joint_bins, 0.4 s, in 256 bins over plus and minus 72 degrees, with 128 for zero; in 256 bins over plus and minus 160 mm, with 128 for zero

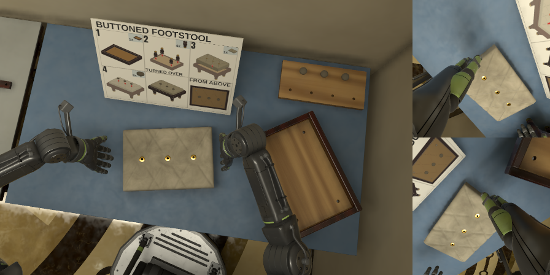R joints 61 8 -55 66 73 -95 113, 505 57 176, -37 79 -50, 20 -46 -87, 29, tips 55 104 75, 27 144 97, 4 153 102, -18 144 97, -40 122 85. L joints 40 75 -51 118 88 -63 151, 419 246 181, 38 -81 -45, 20 -41 89, 28, tips 55 -104 75, 27 -144 97, 4 -150 106, -18 -145 98, -40 -123 85. Torso joints 454. Base. Camera 364 -24 1236, 16 7 -98, 39 -92 0

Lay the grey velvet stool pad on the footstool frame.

123 124 125 119 124 135 120 77 128 128 128 128 128 128 128 128 128 128 128 128 128 128 128 121 122 123 123 118 136 128 75 128 128 128 128 128 128 128 128 128 128 128 128 128 128 128 128 128 128 128
